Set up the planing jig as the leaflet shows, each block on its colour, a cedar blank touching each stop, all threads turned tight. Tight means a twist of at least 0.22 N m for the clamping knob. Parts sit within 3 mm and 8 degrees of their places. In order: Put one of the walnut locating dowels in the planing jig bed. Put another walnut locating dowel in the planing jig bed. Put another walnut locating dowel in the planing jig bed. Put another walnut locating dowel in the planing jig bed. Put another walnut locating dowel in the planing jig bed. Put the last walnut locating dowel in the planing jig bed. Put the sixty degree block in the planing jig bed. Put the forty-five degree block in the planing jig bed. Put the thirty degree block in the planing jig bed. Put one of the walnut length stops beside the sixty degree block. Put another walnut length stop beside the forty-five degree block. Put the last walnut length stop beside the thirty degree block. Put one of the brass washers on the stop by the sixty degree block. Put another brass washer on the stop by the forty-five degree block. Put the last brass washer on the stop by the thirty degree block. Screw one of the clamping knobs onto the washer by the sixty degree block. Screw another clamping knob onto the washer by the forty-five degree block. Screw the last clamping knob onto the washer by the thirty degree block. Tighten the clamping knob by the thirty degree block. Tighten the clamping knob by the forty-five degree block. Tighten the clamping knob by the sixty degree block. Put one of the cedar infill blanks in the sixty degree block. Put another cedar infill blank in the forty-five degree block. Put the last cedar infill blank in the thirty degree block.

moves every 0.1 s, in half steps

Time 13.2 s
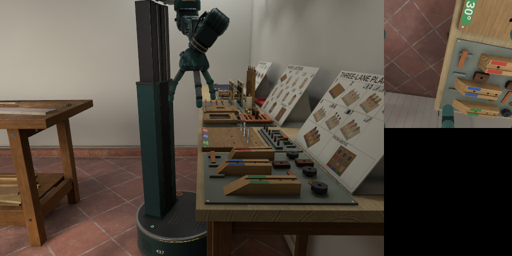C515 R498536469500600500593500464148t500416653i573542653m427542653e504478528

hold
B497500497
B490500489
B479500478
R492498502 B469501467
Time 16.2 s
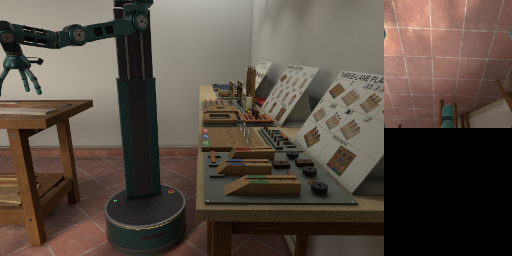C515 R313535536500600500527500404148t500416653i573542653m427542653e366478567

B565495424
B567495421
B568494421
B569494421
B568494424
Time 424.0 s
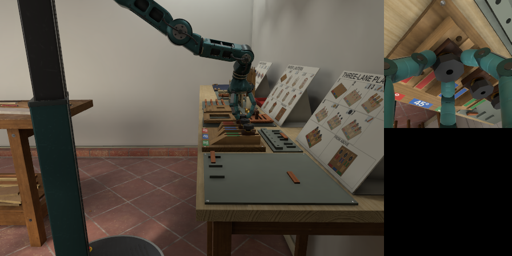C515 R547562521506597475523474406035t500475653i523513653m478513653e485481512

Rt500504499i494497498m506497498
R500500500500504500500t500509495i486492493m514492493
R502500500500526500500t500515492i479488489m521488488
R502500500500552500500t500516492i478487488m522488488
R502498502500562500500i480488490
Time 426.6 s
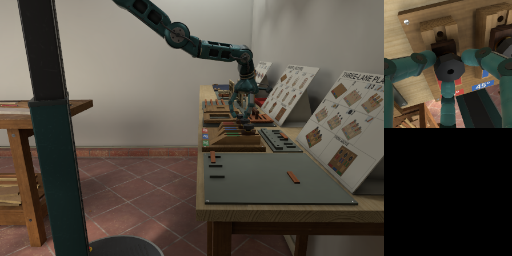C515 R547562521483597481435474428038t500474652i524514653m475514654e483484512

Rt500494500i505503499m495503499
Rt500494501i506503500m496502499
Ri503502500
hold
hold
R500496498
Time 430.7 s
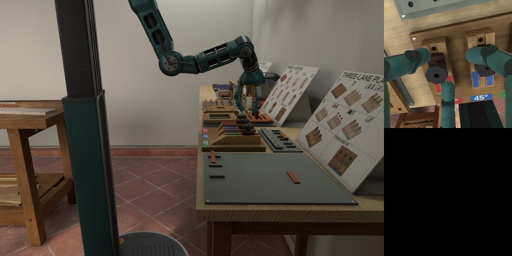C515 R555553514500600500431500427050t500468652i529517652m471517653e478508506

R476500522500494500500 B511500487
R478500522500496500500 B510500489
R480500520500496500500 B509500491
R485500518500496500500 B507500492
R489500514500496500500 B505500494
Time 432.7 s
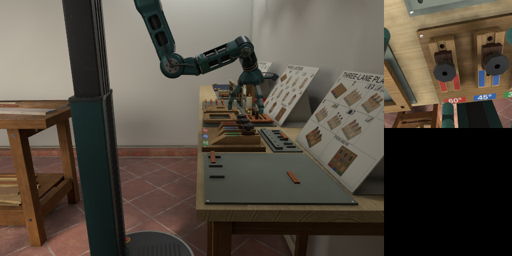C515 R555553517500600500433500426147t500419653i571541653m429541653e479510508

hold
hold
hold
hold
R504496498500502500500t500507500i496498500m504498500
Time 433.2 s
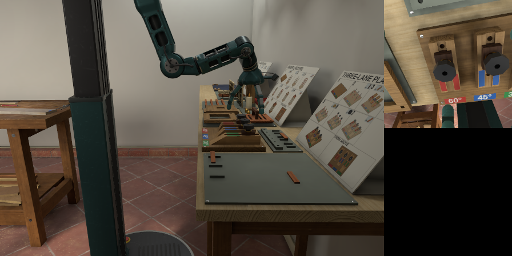C515 R555553517500600500433500426148t500416652i573542652m427542652e479510508

R508492498500504500500t500513500i492495500m509495500
R510490496500506500500t500512500i490494500m511494500
R512490493500506500500t500509500i490494500m510494500
R518488491500508500500t500506500i490494500m510494500
R522484491500510500500t500505500i490494500m510494500
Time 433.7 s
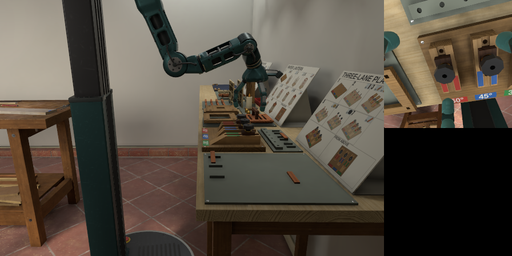C515 R558550516500600500428500430118t500432653i558533653m443533653e482509507

R523482489500512500500t500505500i490494500m510494500
R529480487500512500500t500506500i490494500m510494500
R535480484500514500500t500507500i490494500m510494500
R537482482500516500500t500508500i490494500m510494500
R539488480500518500500t500509500i490494498m510494497
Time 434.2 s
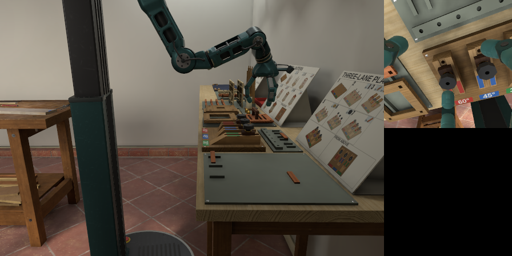C515 R567545512499600500419500441088t500442653i543525653m458524652e490506506

R541492480500518498500t500509500i490494493m510494492
R541500482500516498500t500509500i490494489m510494489
R539508482498516500500t500509500i489494486m511494487
R535518484498516500500t500512493i490494490m510494491
R531528484500516498500t500512489i491495494m509495495
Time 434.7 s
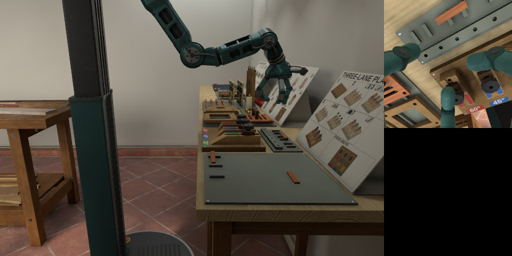C515 R578547507499600500411499454051t500458649i526515637m474515637e498501505

R525536487500516498500t500511486i496498498m504498498
R520540491500516498500t500512490i496498500m504498500
R516540493500516498500t500510494m502499500
R512542495500516500500t500508498m502499500
R510544498500518500500t500505499
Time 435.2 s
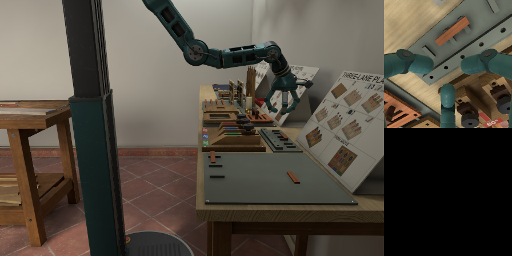C515 R583558505499600501405499469034t500474637i521512637m479512637e501499505

R506544498500516498500t500496502i495497497m505497497
R504540498498514498500t500502500i499500500m501500500
R502534498498512498500
R502526500500510498500
R500522500500508500500
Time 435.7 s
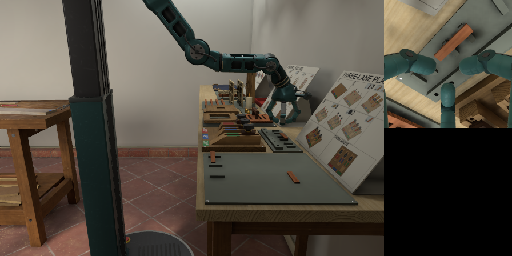C515 R584568504500600500402500481030t500476637i520512637m480512636e502498505

R500520500500508500500
R500518500500506500500
hold
R500502500
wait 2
R500514498500502500500
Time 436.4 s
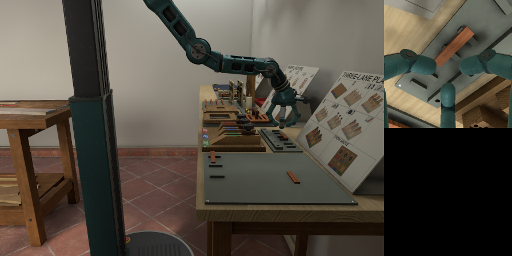C515 R584571504500600500401500484031t500476637i520512637m480512637e503498506

R500528496
R500532496
R500532498
R500526500
R500518500
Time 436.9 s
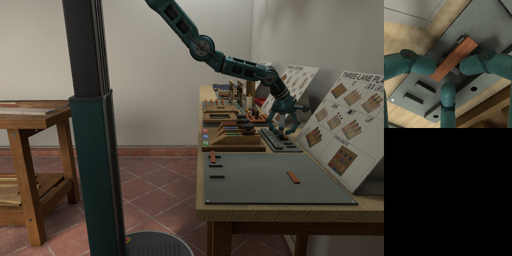C515 R584579503499600500401499485031t500476637i520512637m480512637e506495505

hold
R500502500
hold
hold
Rt500502500i497498500m502499500
Rt500504500i495497500m504497500
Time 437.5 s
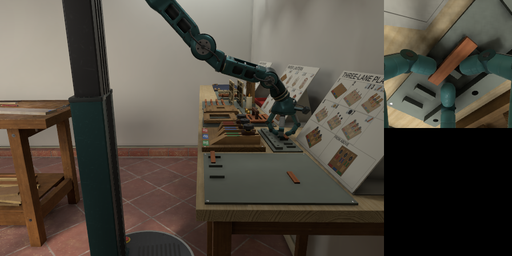C515 R584580503500600500401500485030t500477637i520512637m480512637e507494505

Rt500504500
Rt500504500i495497500m504497500
Rt500504500i496498500m504497500
Rt500500499i499499499m501499499
Rt500502497i497498497m503498497
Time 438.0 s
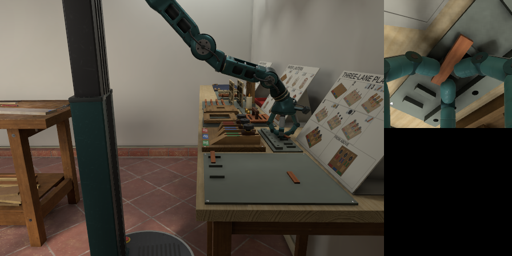C515 R584580503500600500401500485019t500481637i514508637m485508637e507494505

Rt500504496i495497495m505497496
Ri494497496m505497496
Rt500506497i494496496m505497497
Rt500505498i496498498m504498498
hold
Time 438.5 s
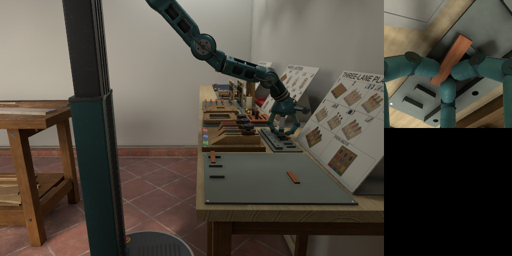C515 R584580503500600500401500485015t500481636i512507634m488507634e507494505

Ri497498498
R498498500
R498490502500498500500
R494478502500494500500
R480466505500482500500t500503498i499499500
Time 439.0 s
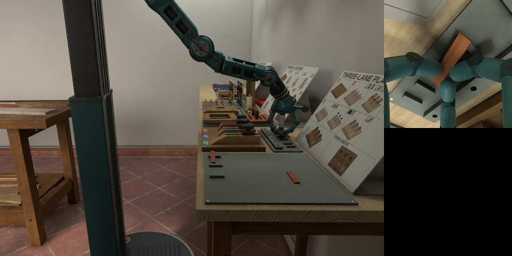C515 R583578504500600500402500483012t500482636i510506633m489506634e505496505

R462460510500472500500t500506497i496498499m503498499
R451458514500466500500
R445456517500462500500m504498498
R443460517500462500500
R443464517500462502500
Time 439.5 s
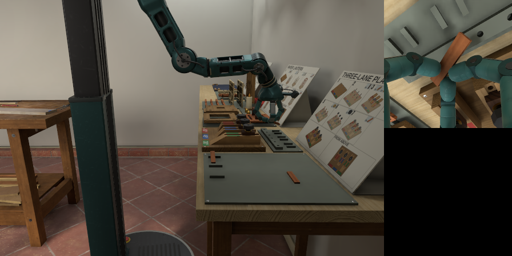C515 R570566507501600500412501453010t500482637i509505633m491505633e489506506

R441466517500462502500
R441466517502462502500
R439468517502464502500
R439472519500464502500
R437476519500462502500
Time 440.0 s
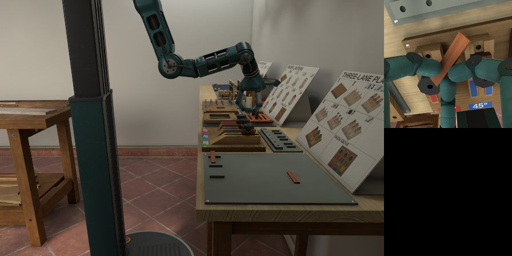C515 R553557512501600500433500425009t500482637i508505633m491505633e477511506

R437478519500462502500
R435484519500462502500
R433494519500462502500
R435506519500462502500
R439520519500464502500m502499499
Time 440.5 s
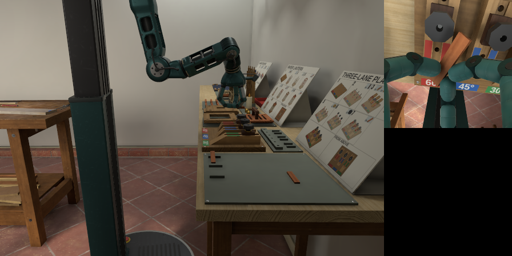C515 R535554517501600500465500407009t500482637i508505633m491505633e465513508

R449540515500464502500
R463552512500464502500
R480552507500468502500
R492544502502476502500
R498526500502488500500
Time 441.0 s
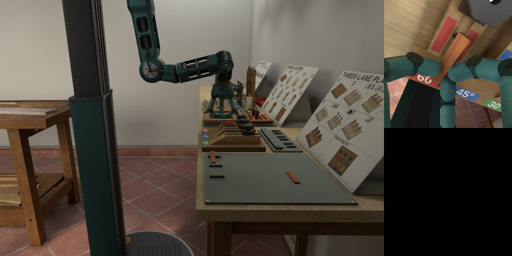C515 R526566520500600500495500400009t500482637i508505633m491505633e460514508

R500508500500496500500
hold
hold
R504504502
R506506504500502500500
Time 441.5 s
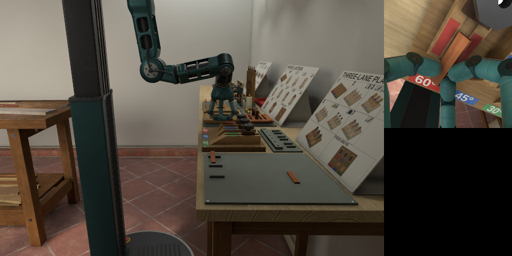C515 R527568520500600500496500400009t500482637i508505633m491505633e461514508

R508508504
R506510502
R506508500
R506506500
R506504500
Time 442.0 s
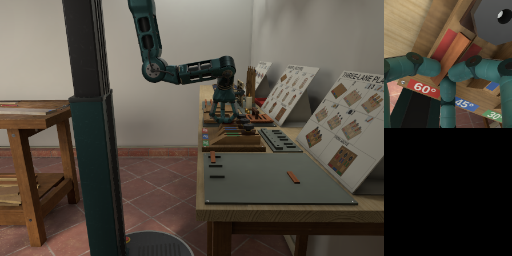C515 R528570520500600500496500400009t500482637i508505633m491505633e462514508

R508502500
R510502500
R510502500
R508502500
R506502500
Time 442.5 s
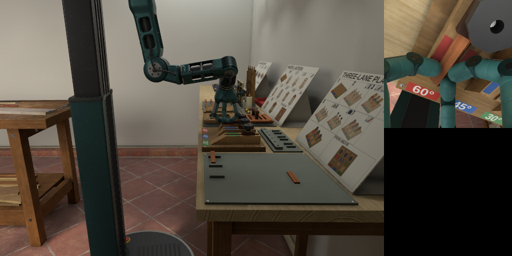C515 R530570520499600500496500400009t500482637i508505633m491505633e464513508

hold
hold
Rt500505497i499499500m501499500
Rt500501498i504502502m496502502
Rt500497499i509505503m491505503
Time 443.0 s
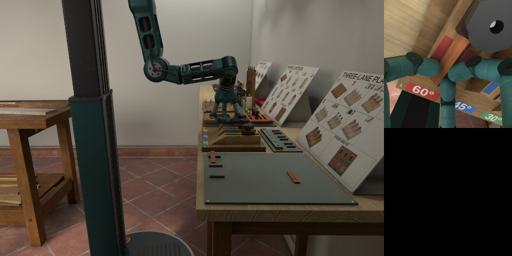C515 R530570520500600500496500400011t500481637i509505633m490506634e464513508

Rt500495500i511507503m489506503
Ri511506502m490506502
Ri505503501m495503501
R500500500m499501501
hold
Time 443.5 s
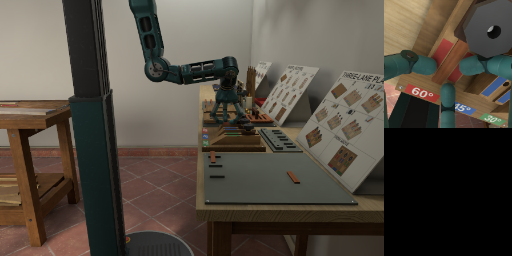C515 R531570520500600500496500400030t500477637i520512636m480512637e465513508

Rt500500499m501500500
hold
R500500498
hold
R500500496
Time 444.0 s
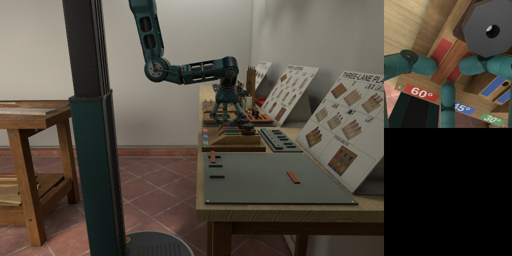C515 R531570520500600500496500400030t500477636i520512636m480511637e464513508

R500498494
R500494496
R500492498
R500492500
R500490500
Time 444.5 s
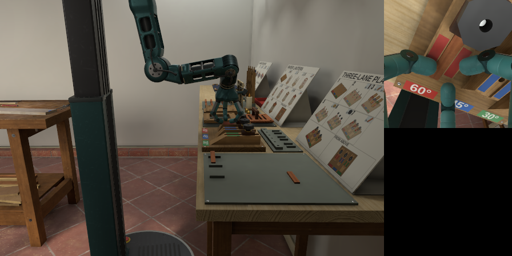C515 R531569519500600500496500400030t500477636i520512636m480511637e465513508

R500490500
hold
hold
hold
R498486500500504500500
R494468498500508500500
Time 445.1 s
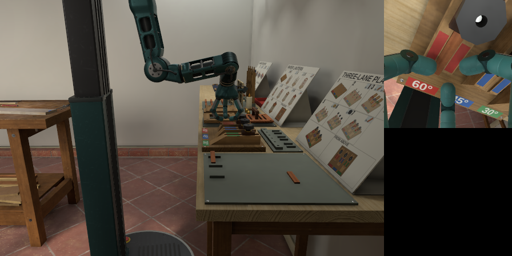C515 R531565519500600500494500400030t500477636i520512636m480511637e464513508

R486452495500512500500
R478444491500516500500
R473442489500518500500
R476448491500518500500
R480460493500514500500
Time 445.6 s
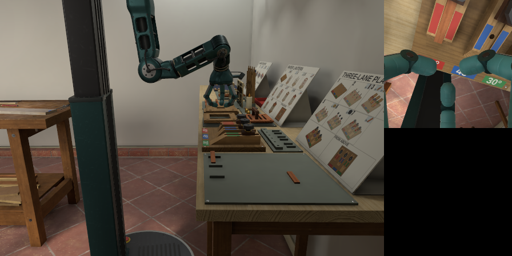C515 R525551517501600500478500402030t500477636i520512636m480511637e459514508

R486472493500510500500
R492486496
hold
hold
R502500500
hold
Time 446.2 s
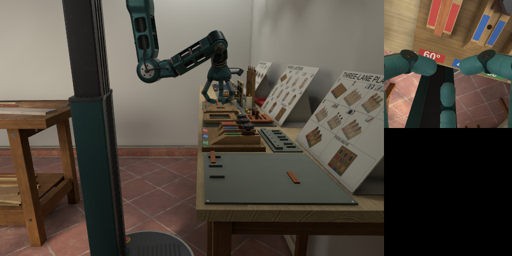C515 R523548516500600500475500403030t500477636i520512636m480511637e458514508

hold
B497500498
B490500494
B480500487
B469501481
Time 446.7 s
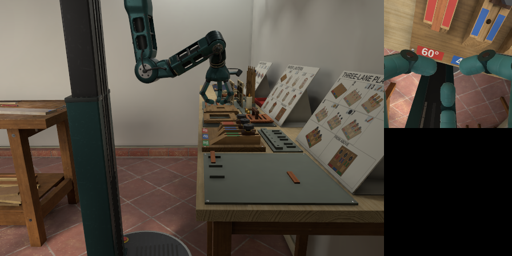C515 R520549514500600500474500404030t500477636i520512636m480511637e454514507

R490496499500500500500 B459501475
B450501471
R494498499 B444502466
B439502462
B436502462
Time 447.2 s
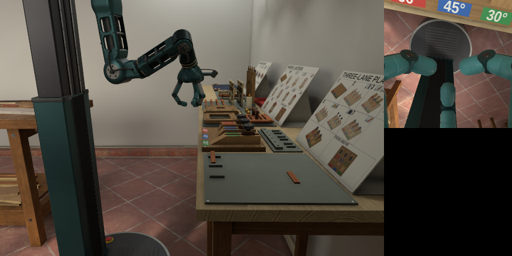C515 R491548501500600500462500407030t500477636i520512636m480511637e426514503

B434502461
B434502460
B437502461
B441502464
B447502468
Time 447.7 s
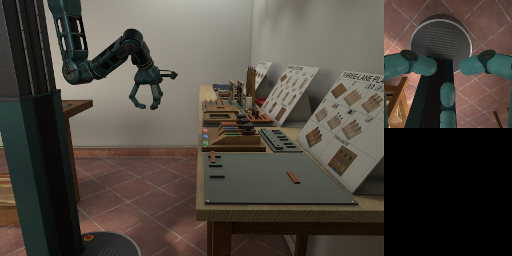C515 R454548490500600500449500414030t500477636i520512636m480511637e390514502

B455502473
B463501479
R506502500 B473501485
B484501490
R506502499
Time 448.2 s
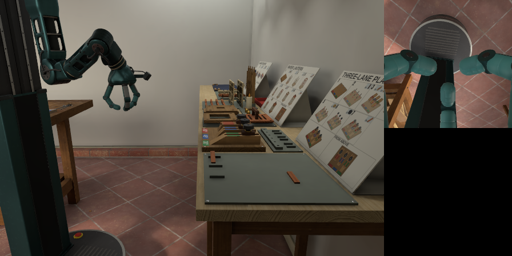C515 R434548487500600500442500418030t500477636i520512636m480511637e372514503

B506500498
B517500495
B528500489
B537500485
B546499481
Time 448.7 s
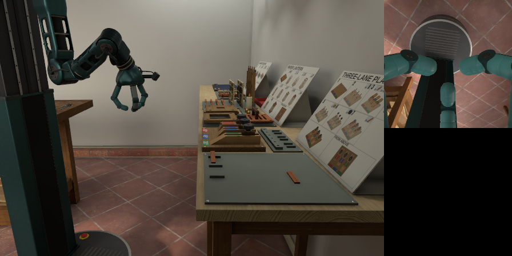C515 R445548483500600500441500419030t500477636i520512636m480511637e382514500

B553499479
B559499479
B563499479
B566499477
B566499477
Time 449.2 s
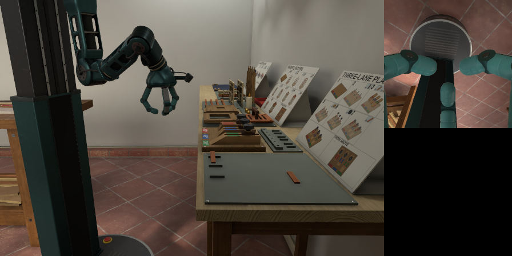C515 R474548466500600500434500424030t500477636i520512636m480511637e413514489

B564499478
B561499479
B556499481
B548499483
B540499486
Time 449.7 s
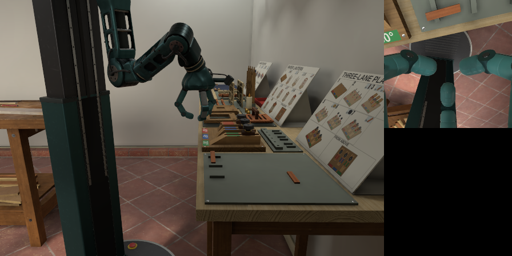C515 R502548448500600500429500430030t500477636i520512636m480511637e442514475

B531499490
B521499494
B510500498
hold
hold
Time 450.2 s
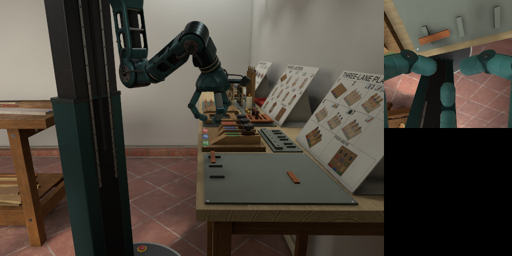C515 R510548442500600500427500431030t500477636i520512636m480511637e451514470

hold
hold
hold
hold
hold
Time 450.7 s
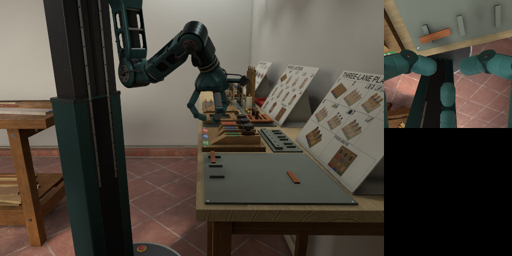C515 R510548442500600500427500431030t500477636i520512636m480511637e450514471

hold
hold
E512500
E538500
E567500
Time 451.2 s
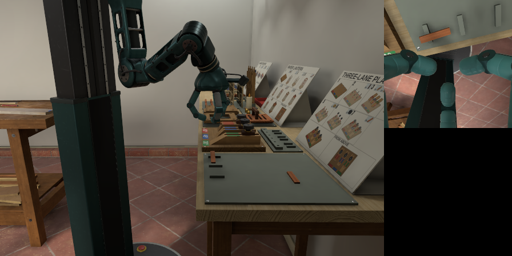C515 R510548442500600500427500431030t500477636i520512636m480511637e450514471

E583500
E577500
E551500
hold
hold
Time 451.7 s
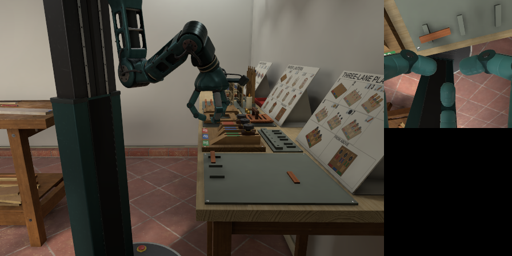C515 R510548442500600500427500431030t500477636i520512636m480511637e450514471

hold
hold
hold
hold
R501512504502510502500t500499500i501500500m499501500
R500524508506520501500
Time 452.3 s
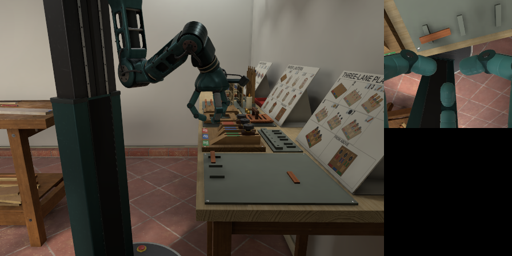C515 R510549442500600501425500434030t500477636i520512636m480511637e450514471

R501532512506526501500
R501534514506530501500
R499536516509532502500
R501536514508532500500
R501536514508530500500
